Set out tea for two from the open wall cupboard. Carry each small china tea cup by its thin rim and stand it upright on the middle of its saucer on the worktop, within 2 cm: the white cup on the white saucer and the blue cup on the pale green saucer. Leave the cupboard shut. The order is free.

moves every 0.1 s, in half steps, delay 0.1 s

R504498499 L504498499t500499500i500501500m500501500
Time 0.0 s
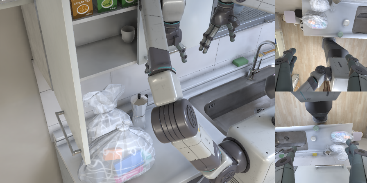C540 R581664527500600500414500449126t500425646i512574647m488574647e669643524 L529663488500600500586500551126t500575645i512426647m488426647e528650406

L498502488507502503500t500494500i500506500m500506500
L490510473517504508500t500488500i500512500m500512500
L481518454530506512500t500488500i500512500m500512500
L475524441539506515500t500490500i500511500m500511500
L470530434545508518500t500493500i500511500m500511500
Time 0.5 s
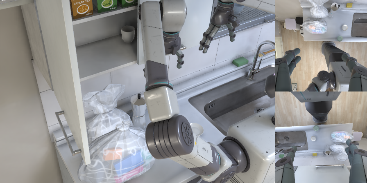C540 R581664528500600500414500449126t500425646i512574647m488574647e669643524 L525667483494599515588498548108t500563646i512438647m488438647e524656396

L466534436550510521500t500495500i500511500m500511500
R504498499 L468534448550512525500t500495500i500511500m500511500
L470530464546510526500t500494500i500511500m500511500
L473524480542510526500t500493500i500511500m500511500
L475520496538510527500t500492500i500511500m500511500
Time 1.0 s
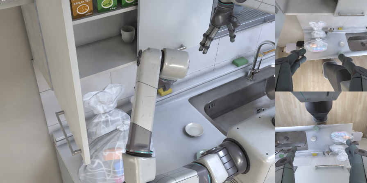C540 R581664526500600500414500449126t500425646i512574647m488574647e669643524 L515675469479579557592497538083t500554646i512454647m488454647e507693376

L475518508538510527500t500491500i500512500m500512500
L471522521538510525500t500491500i500512500m500512500e443648607
L468530529537514521500t500491500i500512500m500512500e467656604
L460544542539516515500t500491500i500513500m500513500e499672589
L454556557540518508500t500489500i500511500m500511500e535678561
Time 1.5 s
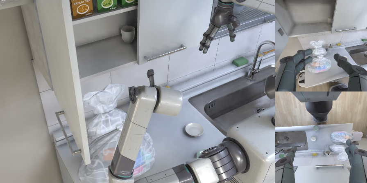C540 R581665527500600500414500449126t500425646i512574647m488574647e669644524 L507682475474548584596505527054t500542646i512471647m488471647e491733398

L453558578537518503500t500488500i500506500m500506500e556658534
L457552593532516497500t500487500i500504500m500504500e558626526
L465536606525512494500i500501500m500501500
L469522618519510493500t500491498i500508498m500508498
L474508623511506492500t500497500i500501500m500501500
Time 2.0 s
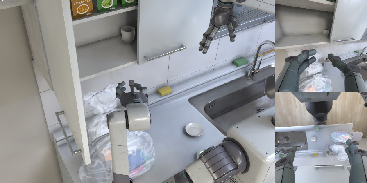C540 R581664527500600500414500449126t500425646i512574647m488574647e670643524 L494695499486521597599498514029t500525646i512479647m488479647e501768409

L476496625503504492500t500494498i500503499m500503499e472468541
L481482620499502492500t500499500i500497500m500497500e459444553
L485470617495500491500t500499500e455430565
L489466605491498491500e460426573
L493462592489498492500e472430581
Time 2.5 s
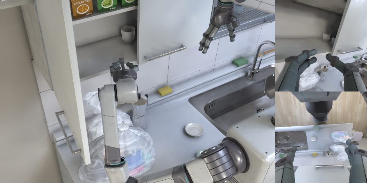C540 R581664527500600500414500449126t500425646i512574647m488574647e669643524 L488692531491522597599490512023t500521645i512481646m488481646e494759422

L499464575487498494500e481438578
L502468556489496496500e492454566
L503478534493496497500e496470541
hold
hold
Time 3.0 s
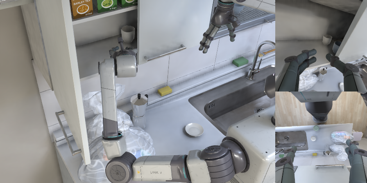C540 R581664527500600500414500449126t500425646i512574647m488574647e670643524 L487686548490531594598487515024t500521645i512480646m488480646e490745440

hold
hold
hold
L506496501
L508494501
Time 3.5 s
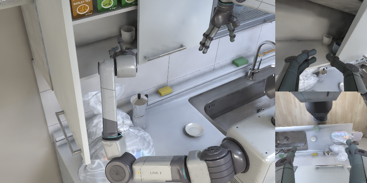C540 R581664527500600500414500449126t500425646i512574647m488574647e670643524 L487686547490531594598487515024t500521645i512480646m488480646e490745440

L508492501
L506494499
hold
hold
L497500519500502500500
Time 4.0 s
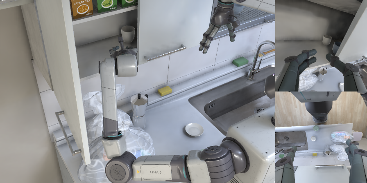C540 R581664527500600500414500449126t500425646i512574647m488574647e669643524 L488686547490531594598487515024t500521645i512480646m488480646e490745440

L488502544
L483504565
L481506576498502498500
L483506579
L488504581498502500500e517486560
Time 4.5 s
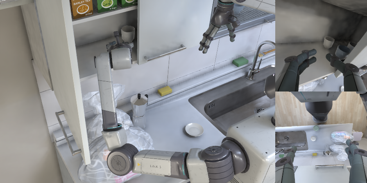C540 R581664527500600500414500449126t500425646i512574647m488574647e669643524 L483688562492532594598486513024t500521645i512480646m488480646e491743448

L496502583498502500500e522484567
L506502582498502498500
L514502579498502498500
L517500572498502500500
L517500560498502500500
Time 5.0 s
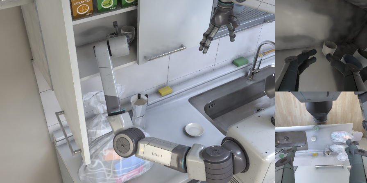C540 R581664527500600500414500449126t500425646i512574647m488574647e670643524 L483689584494535594598485511024t500521645i512480646m488480646e497738464

L515500544
L509498523500500500500
L507496507
L504496497
hold
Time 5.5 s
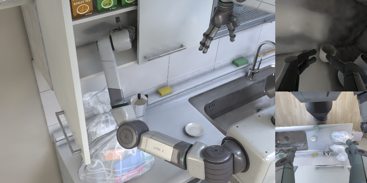C540 R581664527500600500414500449126t500425646i512574647m488574647e669643524 L485690592495536593598485511024t500521645i512480646m488480646e500734471

hold
hold
L505500518498498500500
L505504534496496501500
L506506542496496501500
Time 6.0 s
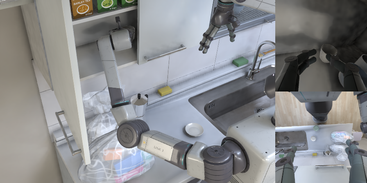C540 R581664527500600500414500449126t500425646i512574647m488574647e670643524 L484690594494537593598485512024t500521645i512480646m488480646e500734472

L504506540496496499500
L504508538496496499500
L501512536494498501500
L501516532492500501500
L502516526492500499500
